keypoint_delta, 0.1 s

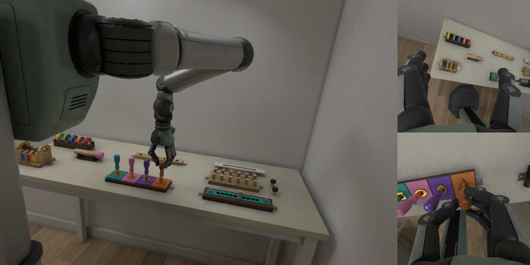R -115 411 839, 0 100 1, 96 0 -28, 18, tips 0 -16 144, 23 10 144, 0 20 147, -23 10 144. L -730 81 913, 24 77 60, 97 -25 -7, 126, tips 0 76 145, 23 -74 147, 0 -74 147, -23 -74 147. Base. Camera 520, 3 30 95, 100 -9 0

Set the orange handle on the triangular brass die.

R499501500517499500485499499t500513495i500498499m500485495r500497500 L500500500500500500500500500 B500500500
